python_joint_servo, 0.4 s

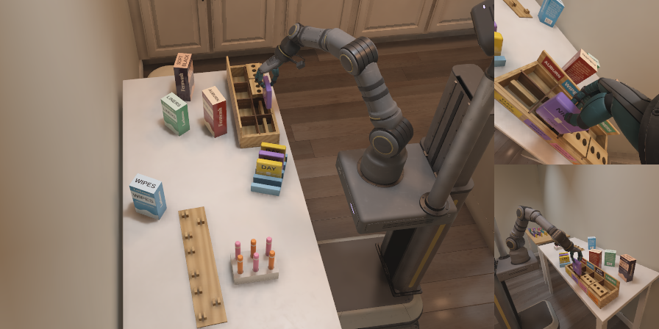R joints 47 31 -22 89 54 58 -95, 367 -384 163, 0 -1 -100, 100 3 -1, 16, tips 13 25 104, 18 53 105, 3 53 105. Torso joints 575. Base. Camera 639 998 1373, -9 -64 -76, -99 14 1
arm.servo_j([0.812, 0.538, -0.377, 1.552, 0.950, 1.009, -1.651])
arm.gripper.move(0.016)
arm.move_thumb(0.013, 0.025, 0.104)
arm.move_index(0.018, 0.053, 0.105)
arm.move_middle(0.003, 0.053, 0.105)
torso.move(0.575)
base.move(0.000, 0.000, 0.000)

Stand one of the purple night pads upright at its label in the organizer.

arm.servo_j([0.811, 0.540, -0.374, 1.564, 0.959, 0.992, -1.656])
arm.gripper.move(0.001)
arm.move_thumb(0.013, 0.034, 0.101)
arm.move_index(0.018, 0.047, 0.103)
arm.move_middle(0.003, 0.050, 0.104)
